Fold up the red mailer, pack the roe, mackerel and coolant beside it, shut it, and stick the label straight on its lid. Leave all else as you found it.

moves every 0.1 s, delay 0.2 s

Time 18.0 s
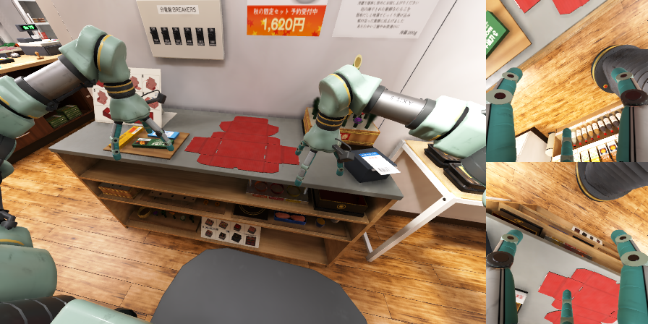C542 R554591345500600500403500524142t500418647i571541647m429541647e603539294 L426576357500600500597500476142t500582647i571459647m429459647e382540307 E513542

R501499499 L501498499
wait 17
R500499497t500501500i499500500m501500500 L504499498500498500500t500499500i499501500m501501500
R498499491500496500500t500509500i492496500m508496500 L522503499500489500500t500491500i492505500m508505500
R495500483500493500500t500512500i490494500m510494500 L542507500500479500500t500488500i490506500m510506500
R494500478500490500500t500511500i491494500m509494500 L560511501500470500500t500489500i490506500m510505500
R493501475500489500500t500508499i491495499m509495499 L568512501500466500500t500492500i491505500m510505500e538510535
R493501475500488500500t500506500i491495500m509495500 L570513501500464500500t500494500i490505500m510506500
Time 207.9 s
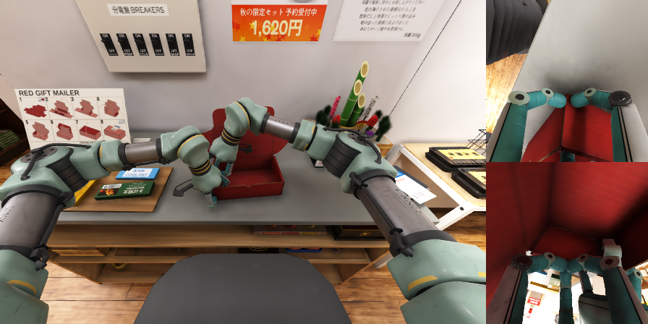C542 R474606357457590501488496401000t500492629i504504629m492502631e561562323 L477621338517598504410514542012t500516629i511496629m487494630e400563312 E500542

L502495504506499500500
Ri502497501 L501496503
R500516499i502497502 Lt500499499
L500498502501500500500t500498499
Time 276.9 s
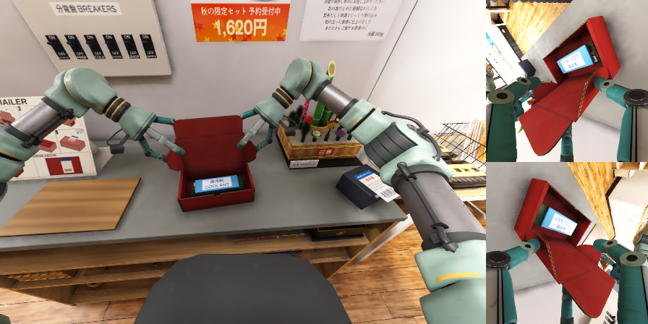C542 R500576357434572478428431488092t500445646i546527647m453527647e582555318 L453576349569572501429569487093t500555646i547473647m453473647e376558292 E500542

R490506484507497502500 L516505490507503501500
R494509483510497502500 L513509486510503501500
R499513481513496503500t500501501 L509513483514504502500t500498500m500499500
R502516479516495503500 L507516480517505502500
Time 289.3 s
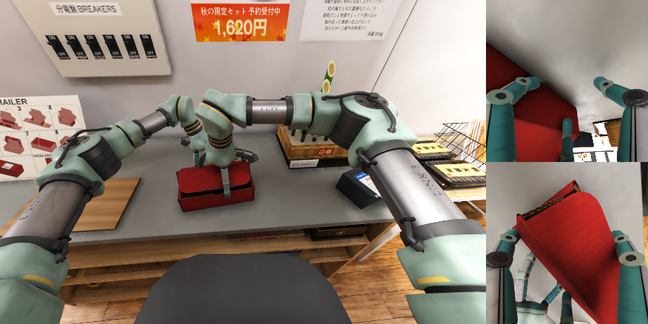C542 R485598346497598522423512437142t500416646i568540648m427542646e556539322 L474614373539591488490517598093t500555647i547472647m453473647e416561319 E500542

R500502506496499500500t500512504i490494503m513492505
R500502508t500521506i472484506m528484507
R500501508496499500500t500531507i456474506m541477506 L502498496i500497500m499493499
R500503507495499500500t500531505i459476503m541478503
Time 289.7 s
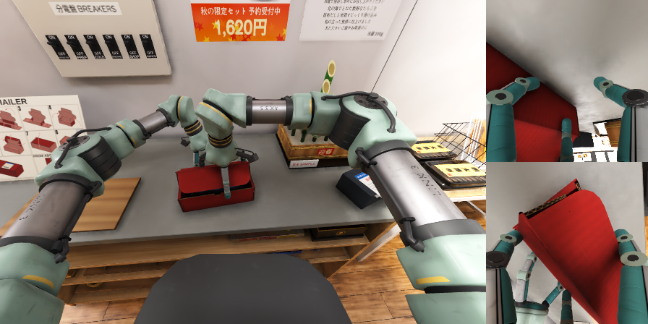C542 R485598347497598521424511436142t500421646i570541647m431538647e555539322 L474614373539591488490518598094t500555647i547472647m453472647e416560318 E500542

R500505505t500529502i467481498m538482499 Li500500499m499495499
R500507502493500499500t500525499i478487495m531487496 Li501503500
R500506502t500519497i484491493m527491493 Lm500505500
R500503501496500499500t500520492i487493490m523493489 Lm501506501
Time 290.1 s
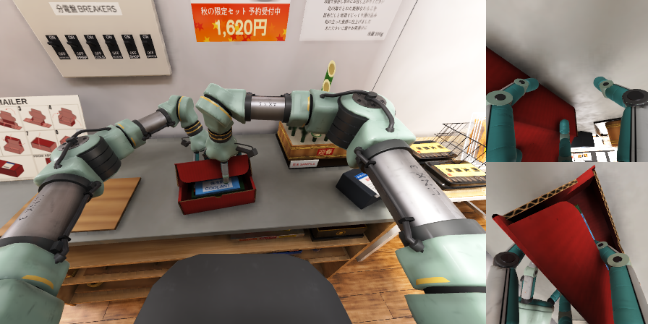C542 R484597350496598520424510436083t500442652i536521652m454520652e555539322 L474614373539591487490518598097t500555647i547469647m453466646e416561318 E500542

Rt500510494i496499494m512500493 Li500501500m501506501
Rt500507496i500501498m508502496
R501500498t500499499i506504501m500506499
Rt500497501i506504502m498508501
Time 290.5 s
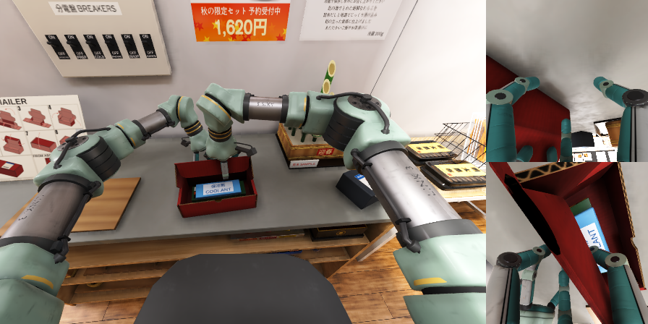C542 R484598351497599516424508435043t500466645i523512643m472510644e554540322 L474614372540591487491518598094t500555647i548472647m453472647e415561318 E500542

Rt500495501i506504501m496509501
Rt500495501i505504501m496508502
Rm497507501
Rt500497500i502501500
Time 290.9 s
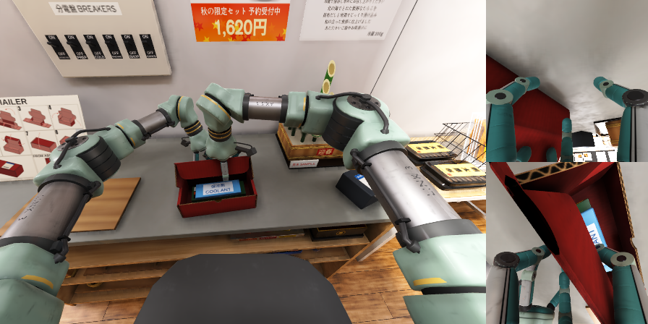C542 R484598351497599516424508435054t500464645i530517645m469513644e553540322 L474613372539591488491517598093t500555647i547472646m453473647e415561318 E500542

Ri501501500m499504500
Rt500498500i501501500
Rt500489501i511506501m489510501
Rt500481501i520512501m479516501
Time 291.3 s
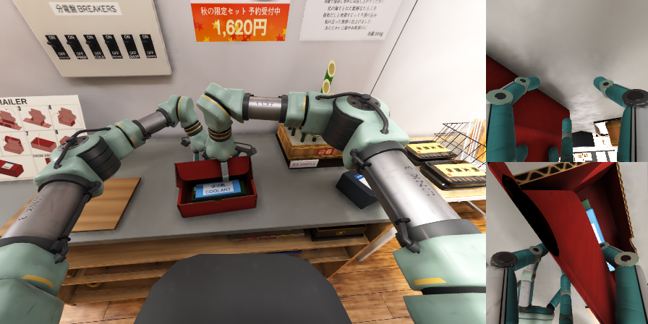C542 R484598351497599515424508435064t500459645i536521645m465517645e553540322 L474613373539591488491518598093t500555647i547472646m453473647e415561318 E500542

Rt500478501i529517499m471520499
Rt500481500i528516496m480512499
Rt500487500i521512496m491504500
Rm499499501
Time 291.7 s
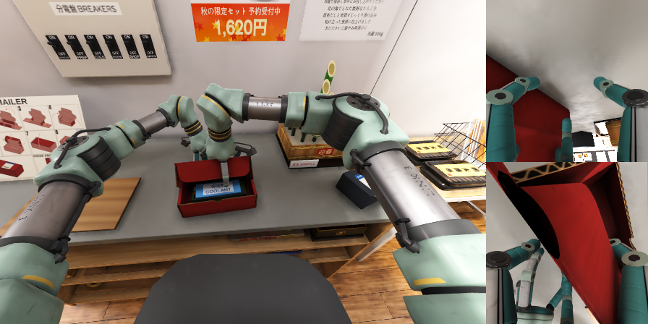C542 R484599351497599515424508435106t500442647i555532647m447532647e553540322 L474613373540591488491518598093t500555647i547472646m453473647e416561318 E500542

Ri503501499
Ri497498501m501499500
Rt500496500i497498502m497502500
Rt500489500i503501501m491506500
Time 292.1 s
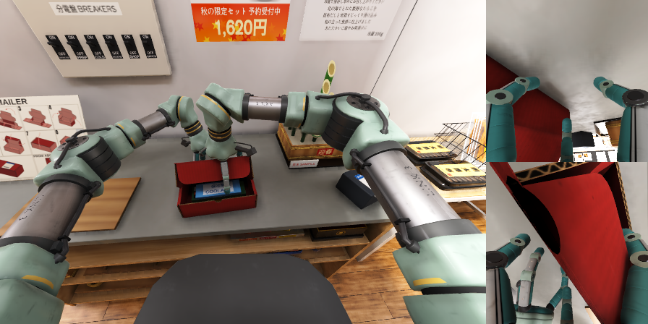C542 R484598351497599515424508435137t500429647i575543642m438536647e553540322 L474613373539591488491518598093t500555647i547472646m453473647e416561318 E500542

Ri503501502
Ri501500502m495503500
Ri496498503
Ri494497504
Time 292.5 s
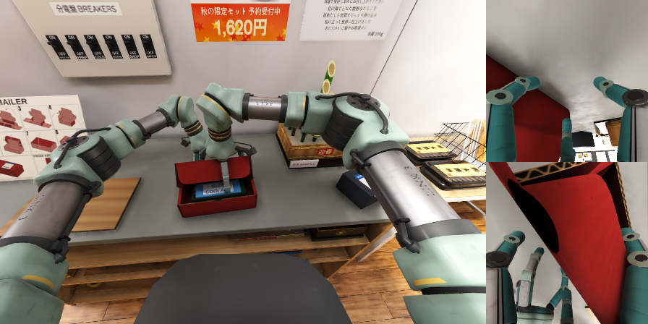C542 R484598351497599515424508435142t500420647i578545643m430541646e553540322 L474613373539591488491518598093t500555647i547472646m453473647e416561318 E500542

Ri494497504
R501498498i494497503
R501497497i493497503
R502494496i494497502
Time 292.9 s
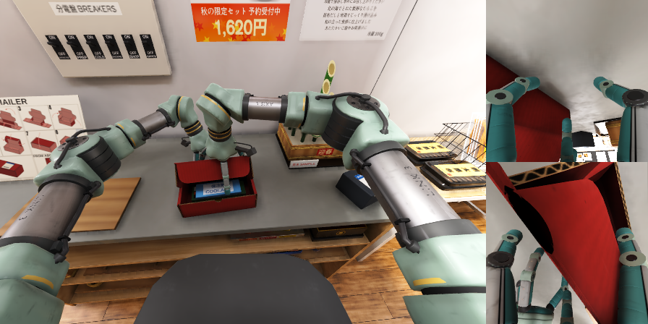C542 R484599351497599515424508435142t500418647i576544645m429541647e553540322 L474613373539591488491518598093t500555647i547472646m453473647e416561318 E500542

R502491495i496498501
R502485494
R502479492i498499500
R502471490i499500499
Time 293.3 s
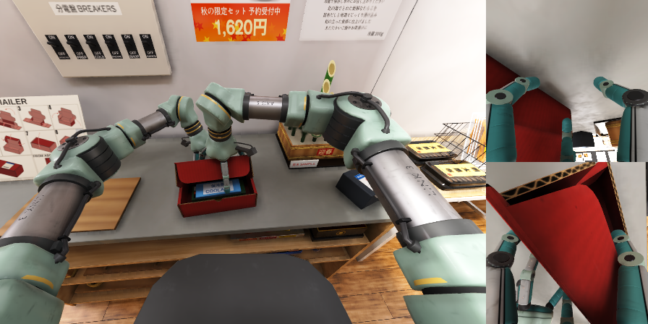C542 R484598350497599515424508435142t500418647i570540648m429541647e554540322 L474614372539591488491518598093t500555647i547472646m453473647e415561318 E500542

R502464488i500500499
R502457488i501501499
R502455489i502501499
R502456491
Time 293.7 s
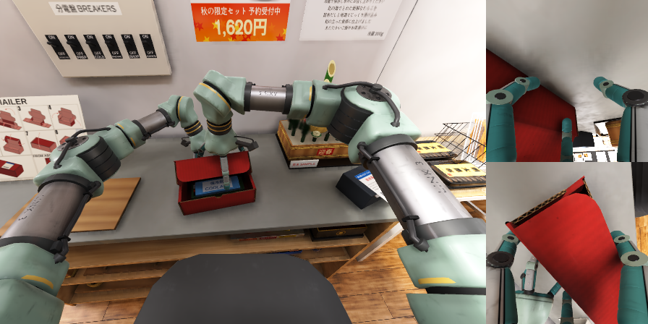C542 R485589347497599516424508435142t500418647i568540647m429541647e554532320 L474614372540591488491518598093t500555647i547472646m453473647e415561318 E500542

R502462495i502501500
R501474497
hold
hold
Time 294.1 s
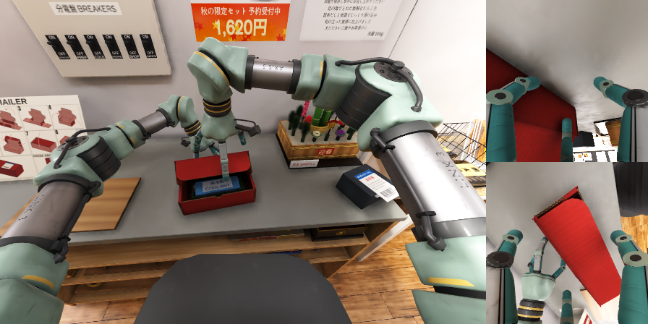C542 R485576345497599515424508435142t500418647i571541646m429541647e554524318 L474613373540591488491518598093t500555647i547472646m453473647e415561318 E500542

hold
hold
R501499499498500500500t500504500i496498500m504498500 L500498497500498500500
R501499499496500500500t500512500i490494500m511494500 L499498495500496500500
R501499500495500499500t500512500i490494500m510494500 L499498495500495500500
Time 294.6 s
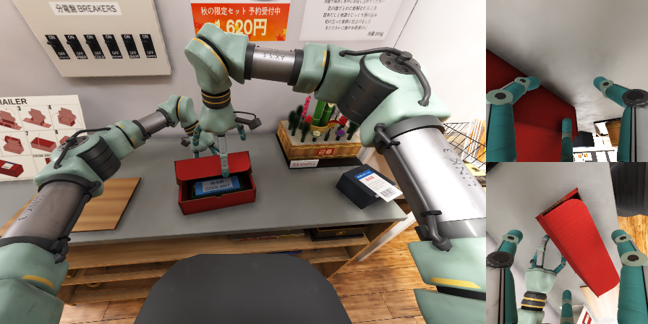C542 R485574345497599515424508435142t500418647i571541647m429541647e554523318 L474614372540591488491518598093t500555647i547472646m453473647e415561318 E500542

R501500500494500499500t500510499i491495499m509494499
R501500500494499499500t500506500i491495500m509494500
R501500500494499499500t500505500i491494500m510494500
R501500500494499499500t500505500i490494500m511494500
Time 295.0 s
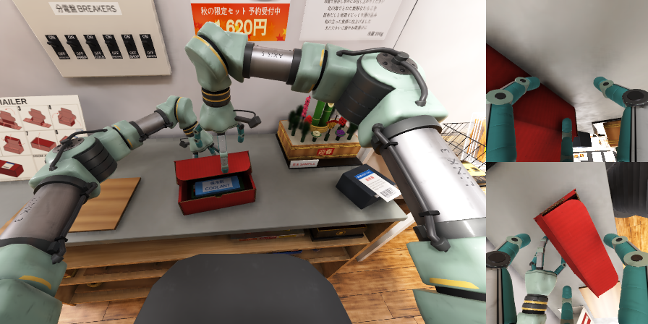C542 R485574345498599511424505435122t500431647i560535647m440534647e553523318 L474613372540591489486518597093t500555647i547472646m453473647e413561317 E500542

R501500500494500498500t500506500i490494500m510494500
R501499500494500498500t500507500i490495500m510494500
R501499500495500499500t500508500i491495500m504498500
R501499500495500499500t500509500i496498500m504498500
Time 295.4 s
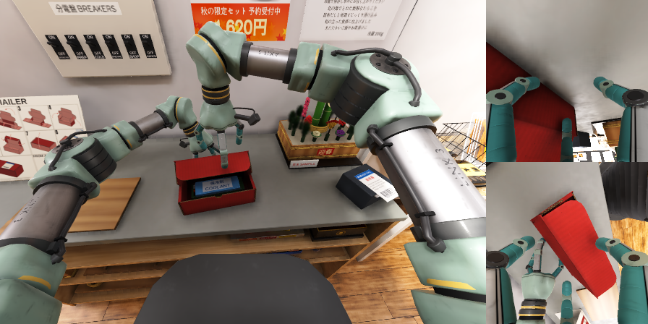C542 R485574345499600503425501434097t500439647i547527647m454526647e550523318 L474613372540591489486518597093t500555647i547472646m453473647e413561317 E500542

R501500500494500499500t500509500i496498500m504498500
R501500500494500499500t500509500
R501500500494500499500t500501500i493496499m506496499
R501500500494499499500t500509499i484491497m516491497
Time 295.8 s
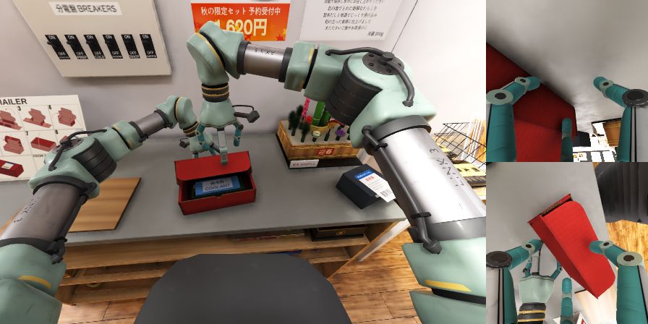C542 R485574346501600498425499434082t500448647i541524647m458524647e548523318 L474613372540591489486518597093t500555647i547472646m453473647e413561317 E500542

R501500500494499499500t500503500i497498500m503498500
R501500500494499499500t500502500i505503501m496503501
R501499500494500499500i509505501
R501499500495500499500
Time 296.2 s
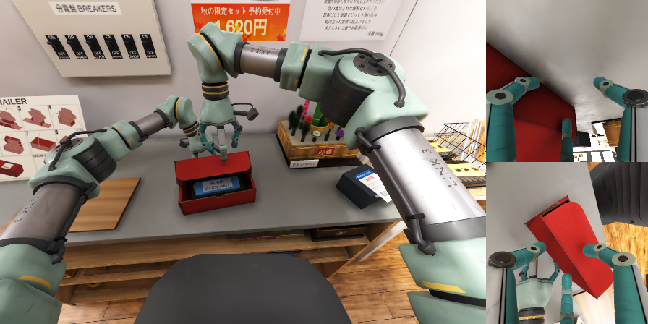C542 R485575346502600491425495434060t500456646i530518645m469517645e545524317 L474613372540591489486518597093t500555647i547472646m453473647e413561317 E500542

R501499500495500499500
R501500499494500499500
R502500499494500499500
R502500499494500499500
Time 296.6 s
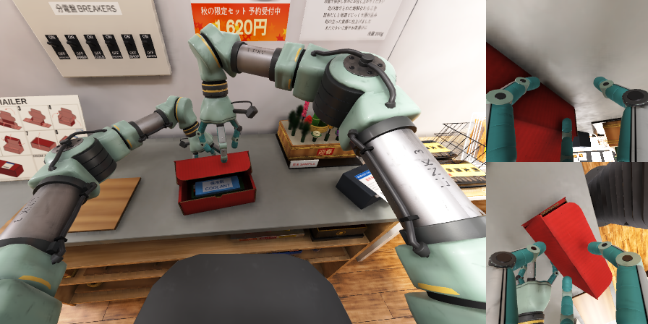C542 R485575346503599484425492434074t500455647i539523646m461523647e542524317 L474613372540591489486518597093t500555647i547472646m453473647e413561317 E500542

R501500500494499498500
R501500500494499498500
R501501500494500498500
R501508499496500499500
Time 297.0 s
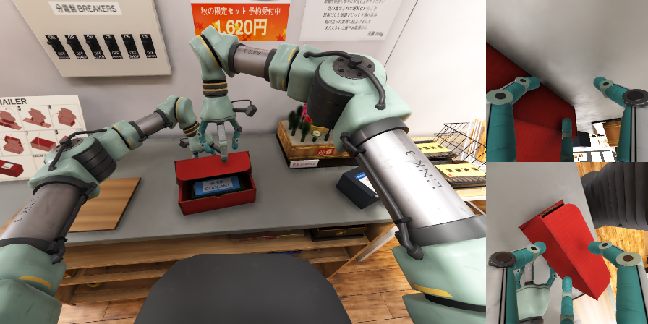C542 R485575346504597478425489434074t500455647i539523646m461523647e539524317 L474613372540591489486518597093t500555647i547472646m453473647e413561317 E500542

R502515499
R502518498500500500500
R502516498501500501500
R501510498
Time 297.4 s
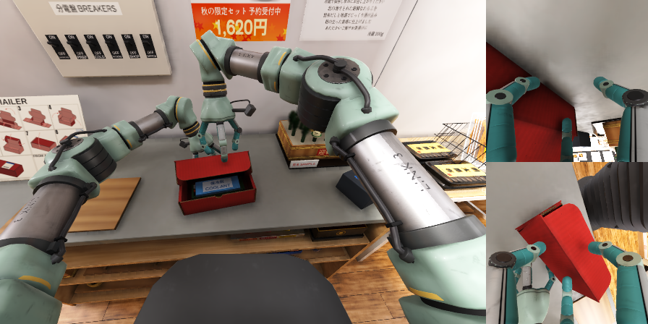C542 R485578347506596473425486435074t500455647i539523646m461523647e536527317 L474613372540591489486518597093t500555647i547472646m453473647e413561317 E500542

hold
R501501498501500500500
hold
Rm499500500
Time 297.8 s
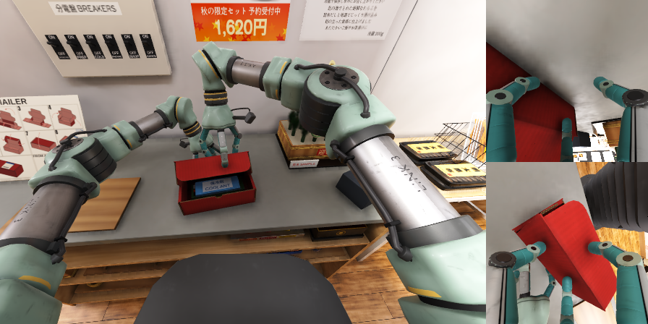C542 R485582347505596474425486435074t500455647i539523646m461523647e537528318 L474613372540591489486518597093t500555647i547472646m453473647e413561317 E500542

hold
R502501497502500500500 L501499498
R503504494505500501500 L502499496
R504506492509500502500 L502499495
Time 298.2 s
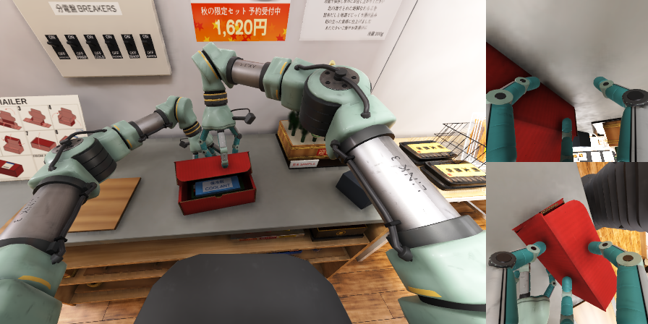C542 R485582347506596474425487435075t500455647i539523646m461523647e537528318 L474613372540591489486518597093t500555647i547472646m453473647e413561317 E500542

R504508490512500503500
R504509490514500504500
R503509490515500504500
R502509491515500504500
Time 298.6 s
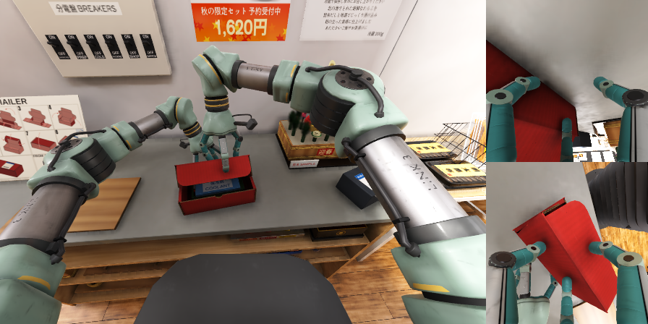C542 R486584345504599485426493434076t500455647i540524646m460523647e546530319 L474613371540591489486518597093t500555647i548473646m453473647e413561317 E500542

R502509492514500504500i499498501
R501509494512500503500
R501508497510500502500
R501507499i498498500
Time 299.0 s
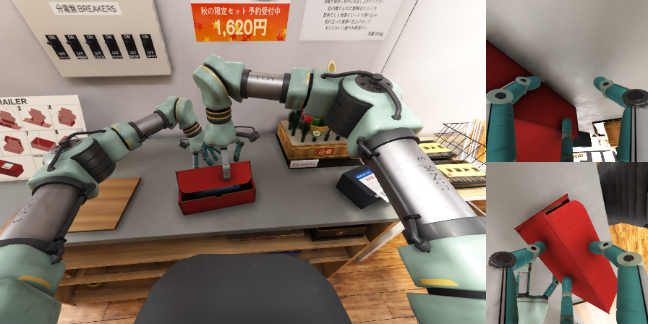C542 R486587343500600499426499433076t500455647i540524647m460523647e551531320 L474613371540591489486518597093t500555647i547473646m453473647e413561317 E500542

R501507502
R501507503500500500500 Li499499501
R500508503
R500509501501500501500i497497500
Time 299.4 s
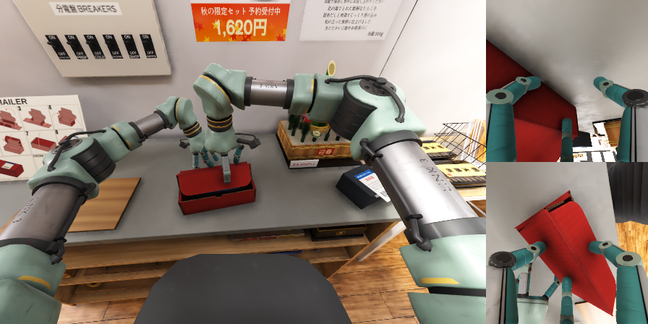C542 R486590343499600506426503433076t500455647i540523647m460523647e554533321 L474613371540591489486518597093t500555647i547474646m453473647e413561317 E500542

R501510499504500501500i497497499 Li499498500
R502510496508500502500
R503511494511500502500i496497499m501501500
R503511491513500503500
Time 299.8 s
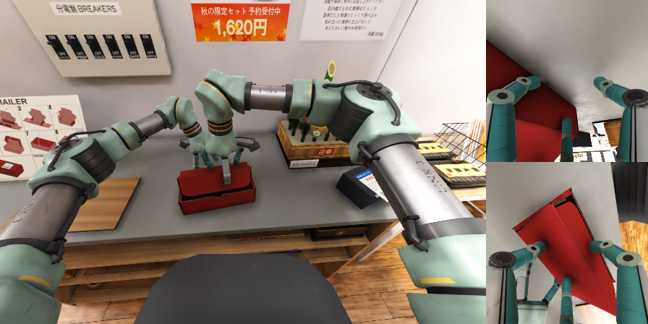C542 R486593344498600508426504433077t500455647i541524647m459522647e555535321 L474613371540591489486518597093t500555647i547473647m453473647e413561317 E500542

R503511490513499503500i495497500 Li500498499
R503511490i494496499m502501500
R503510490502499500500m503501500
R503510491494500498500
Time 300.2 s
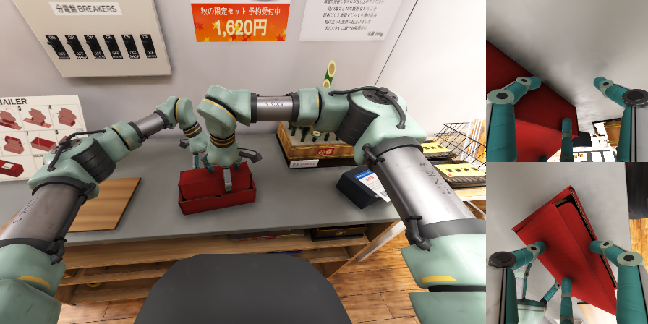C542 R486596342495598520425510434077t500454647i541524647m459522646e558537321 L474614371540591489486518597093t500555647i547473647m453473647e413561317 E500542

R503510492488500497500 Li500498500
R502510493484500496500i495497500m505502500
R502510494482500496500i495497500
R501509496482500496500t500501500i496498500m506502500
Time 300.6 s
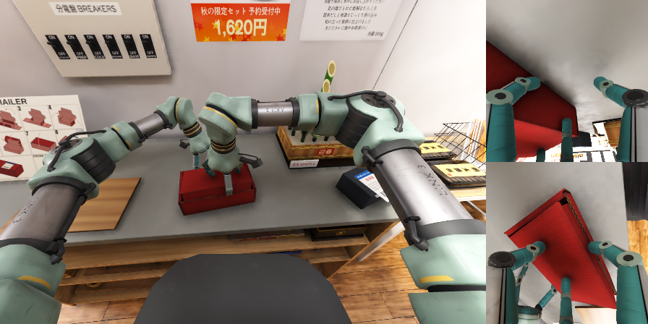C542 R487599340496599516426508434076t500454647i539522646m458522646e559539322 L474614371540591489486518597093t500555647i547472646m453473647e413562317 E500542

R501508497483500496500m507502501
R501506498486500497500i499500500m506502501 Li500499500
Ri503502501
Ri504502500
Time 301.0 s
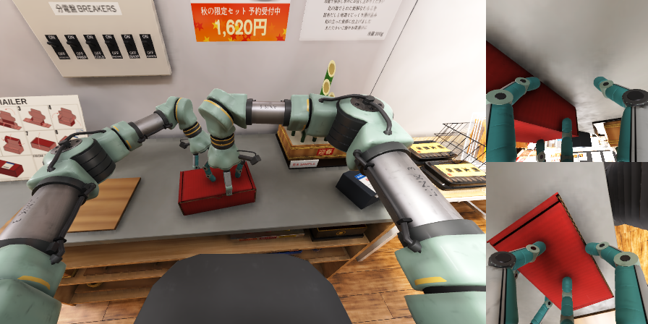C542 R487602339500600496426498433071t500455647i536520646m462523647e555541322 L474614371540591489486518597093t500555647i547472646m453473647e413561317 E500542

R501501497498499499500i503502500m503501500
R501501497m502501500
hold
hold
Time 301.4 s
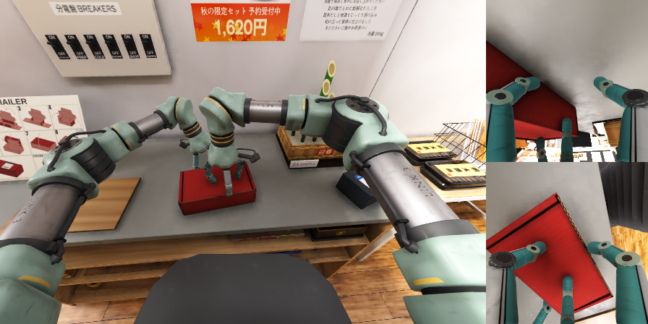C542 R487602339501600493426496433074t500455647i539522647m463523647e554542322 L474614371540591489486518597093t500555647i547472646m453473647e412561317 E500542

R501495497t500504496i496498496m505497495 L488483506t500496500i496502501m503502500
R503487496t500509492i490494487m510493486 L476467511t500489499i490506498m510506499
R512471491t500512488i489494487m509493487 L465447509t500489499i490507498m510506498
R523457485t500512490i490494491m508494491 L461437499t500489495i490507494m510506494
R535455479502502500500t500509493i491495496m508494497 L461439490500499501500t500489491i488507487m511506488
